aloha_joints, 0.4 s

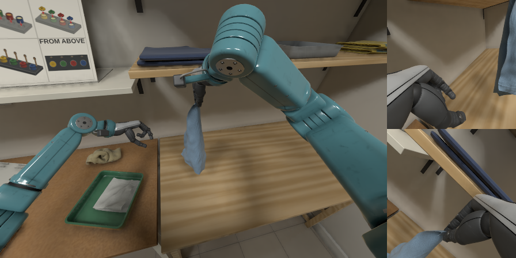R joints 92 28 -54 118 47 -111 66, 504 -108 449, 26 0 -97, 97 1 26, 0, tips 12 43 125, 16 52 126, 6 45 63. L joints 61 28 -41 75 87 -63 -4, 586 92 247, -19 -51 -84, -79 58 -18, 17, tips 15 -25 124, 16 -69 125, 6 -44 74. Torso joints 322. Base. Head -12 38. Camera 147 -18 631, 77 -16 -62, -21 -98 0
[1.067, 0.494, -0.714, 1.313, 1.517, -1.108, -0.075, 0.17, 0.015, -0.025, 0.124, 0.016, -0.069, 0.125, 0.006, -0.044, 0.074, 1.614, 0.481, -0.943, 2.065, 0.815, -1.936, 1.149, 0.00, 0.012, 0.043, 0.125, 0.016, 0.052, 0.126, 0.006, 0.045, 0.063, 0.322, 0.000, 0.000, 0.000, -0.209, 0.664]

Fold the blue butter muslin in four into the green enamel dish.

[1.030, 0.445, -0.682, 1.229, 1.600, -1.115, -0.023, 0.18, 0.015, -0.025, 0.124, 0.015, -0.069, 0.125, 0.006, -0.044, 0.075, 1.614, 0.481, -0.943, 2.065, 0.815, -1.937, 1.149, 0.00, 0.019, 0.075, 0.109, 0.024, 0.019, 0.108, 0.006, 0.045, 0.063, 0.322, 0.000, 0.000, 0.000, -0.212, 0.664]
